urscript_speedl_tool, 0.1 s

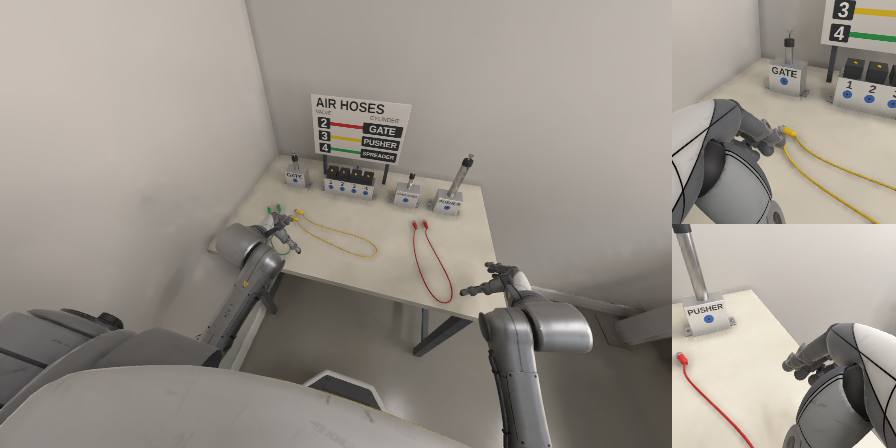R 387 562 281, -32 82 48, 84 0 55, 104, tips 9 -10 133, 25 112 135, 6 113 135, -11 113 131. L -135 561 434, 52 82 23, 40 0 -92, 104, tips 9 10 133, 25 -112 135, 7 -113 135, -11 -113 131. Base. Head 16 50. Camera 1471, 0 76 65, 100 0 0

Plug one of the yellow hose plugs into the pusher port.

speedl(in_tool([0.000, 0.000, 0.000, 0.00, 0.00, 0.00]), a=5) # right
rq_move(0) # right
set_thumb([0.000, 0.000, 0.000]) # right
set_index([0.000, 0.000, 0.000]) # right
set_middle([0.000, 0.000, 0.000]) # right
set_ring([0.000, 0.000, 0.000]) # right
speedl(in_tool([0.000, 0.000, 0.000, 0.00, 0.00, 0.00]), a=5) # left
rq_move(0) # left
set_thumb([0.000, 0.000, 0.000]) # left
set_index([0.000, 0.000, 0.000]) # left
set_middle([0.000, 0.000, 0.000]) # left
set_ring([0.000, 0.000, 0.000]) # left
set_base([0.017, -0.053, 0.59])
set_head([0.00, 0.00])
